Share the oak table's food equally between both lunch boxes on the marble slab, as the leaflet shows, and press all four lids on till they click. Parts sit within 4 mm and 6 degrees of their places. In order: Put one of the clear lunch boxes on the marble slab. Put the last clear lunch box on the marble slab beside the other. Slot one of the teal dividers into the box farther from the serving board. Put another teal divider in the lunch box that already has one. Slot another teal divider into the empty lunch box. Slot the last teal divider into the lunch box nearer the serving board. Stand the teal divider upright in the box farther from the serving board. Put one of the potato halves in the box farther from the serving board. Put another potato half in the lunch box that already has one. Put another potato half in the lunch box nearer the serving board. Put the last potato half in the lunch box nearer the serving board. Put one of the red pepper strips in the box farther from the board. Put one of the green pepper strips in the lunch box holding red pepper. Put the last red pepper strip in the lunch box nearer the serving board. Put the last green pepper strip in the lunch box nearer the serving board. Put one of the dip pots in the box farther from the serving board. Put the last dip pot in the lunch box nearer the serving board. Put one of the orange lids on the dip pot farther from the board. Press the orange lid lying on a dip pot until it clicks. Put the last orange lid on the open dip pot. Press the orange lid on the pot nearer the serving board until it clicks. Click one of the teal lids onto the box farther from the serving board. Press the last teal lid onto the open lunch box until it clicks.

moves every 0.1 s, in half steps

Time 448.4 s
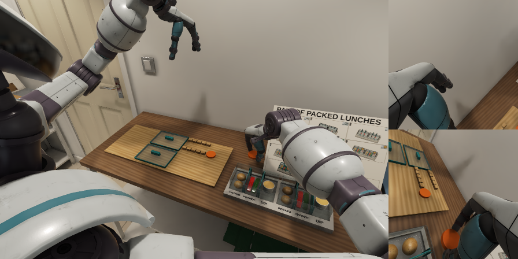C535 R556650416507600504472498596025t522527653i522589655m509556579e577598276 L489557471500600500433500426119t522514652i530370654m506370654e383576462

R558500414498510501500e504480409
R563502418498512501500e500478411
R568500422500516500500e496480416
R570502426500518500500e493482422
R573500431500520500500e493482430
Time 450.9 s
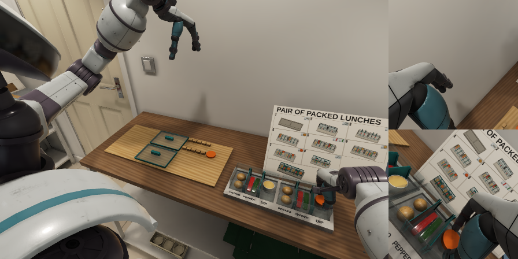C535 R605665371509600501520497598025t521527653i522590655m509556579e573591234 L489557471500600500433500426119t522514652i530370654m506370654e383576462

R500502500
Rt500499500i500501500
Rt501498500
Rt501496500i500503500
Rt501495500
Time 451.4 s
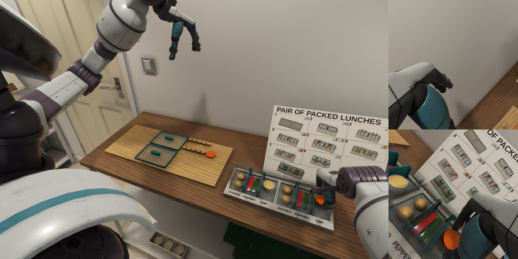C535 R605665371509600500520498598027t521527653i522592655m509556579e573591235 L489557471500600500433500426119t522514652i530370654m506370654e383576462

Rt501494500
Ri500499500
R499498498t501494500
R499484498
R499472498t501494500
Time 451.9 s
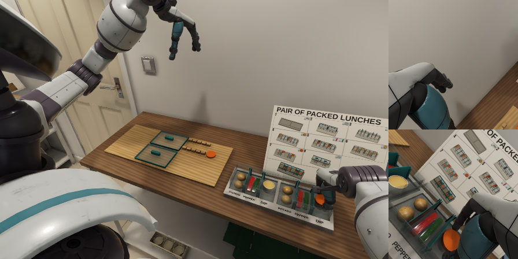C535 R605664371509600500520498598031t522523653i522593655m509556579e573591234 L490558471500600500433500426119t522514652i530370654m506370654e383576462

R499476498m500500501
Rt500501500m500499506
R502498499501500502500t499503500m500498509
Rm500498509
Rm500500507
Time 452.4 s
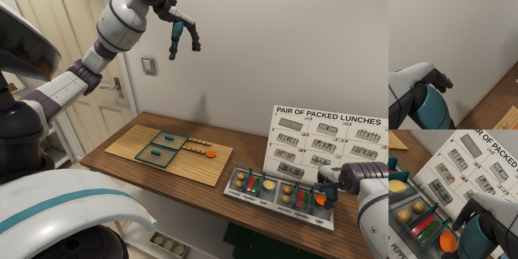C535 R605661370509600501520497598031t522522653i522593655m509554587e573590234 L490557471500600500433500426119t522514652i530370654m506370654e383576462

Rt500502500i500498500m500501506
Rt500505500i500494500
hold
Rt500504500i501494500
Rt500504500i501494500
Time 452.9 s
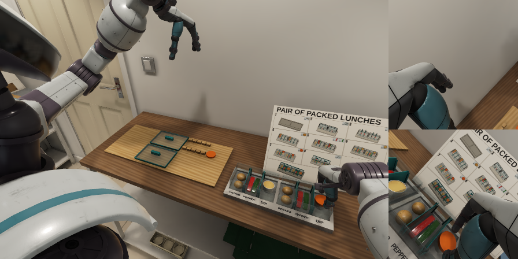C535 R605661370509600501520497598023t522527653i522587655m509554593e573590234 L489557471500600500433500426119t522514652i530370654m506370654e383576462

Rt500504500i501494500
Ri500495500
Rt499504500i500495500
Rt499504500i500495500
Rt500505500i501495500
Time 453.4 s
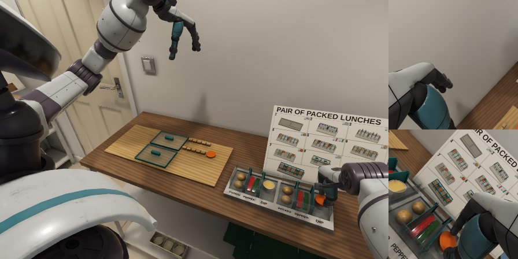C535 R605661370509600501520497598014t521532653i523579655m509555593e573590234 L489557471500600500433500426119t522514652i530370654m506370654e383576462

Rt500505500i501495500
Rt500505500i500495500
Rt500505500i500495500
Rt500505500i501495500
Rt500505500i501494500
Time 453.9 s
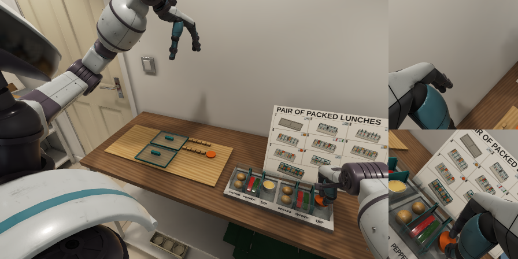C535 R605661370509600501520497598003t521539653i524571655m509555593e573590234 L489557471500600500433500426119t522514652i530370654m506370654e383576462

Rt500505500i501494500
Rt500505500i500495500
Rt500505500
R501502502t500505500
R501506506494500501500t500505500
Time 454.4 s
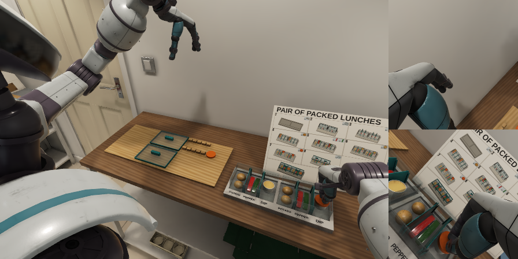C535 R605661371509600501520497598000t522546653i525565655m509555593e573590234 L489557471500600500433500426119t522514652i530370654m506370654e383576462

R503512510488500503500t500505500
R503514510489500502500t500503499i501496499m500500499
R503518505t500507498i501493498m500500497
R502524499t500508497i501493498m500499496
R501530497t501512496i502490497m500499496
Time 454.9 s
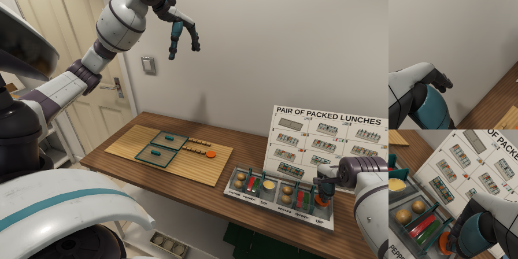C535 R605662372508600495520503598000t521547654i525564655m509554591e574591238 L489557471500600500433500426119t522514652i530370654m506370654e383576462

Rt501509497i501493498m500500496
R502526499m500500496
R501506497i501494498m500500496
R501484497t501507498i501497499m500500498
R502464499i501496499m500501500
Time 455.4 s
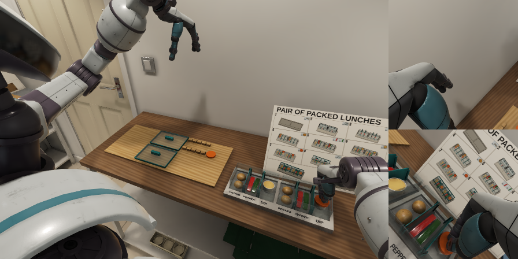C535 R605662372507600495520504598000t521548653i525563655m509554585e574591238 L489558471500600500433500426119t522514652i530370654m506370654e383576462

R500450500m500500502
R496466498
R497486499t501511497i501492497m499500500
Rt501512497i501490497m500501498
Rt502514496i502488496m500500497
